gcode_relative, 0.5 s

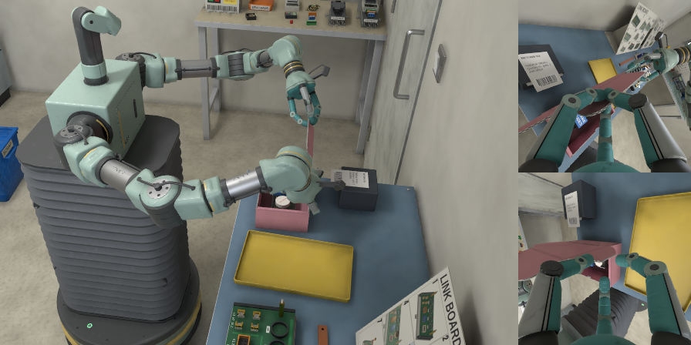R 649 -235 207, 19 59 -79, -49 -64 -59, 38, tips 0 -27 147, 23 14 146, -23 13 146. L 639 10 276, 38 -76 -52, 1 -56 83, 0, tips 0 6 146, 4 -4 145, -12 -5 146. Base. Camera 625 -1232 1055, -8 78 -62, 99 12 3

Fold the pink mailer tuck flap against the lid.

T1 G91 G1 X0.0 Y0.0 Z0.0 A0.0 B0.0 C0.0 S38.4
T2 G91 G1 X-25.4 Y0.1 Z-16.0 A0.0 B-14.9 C-0.1 S7.2
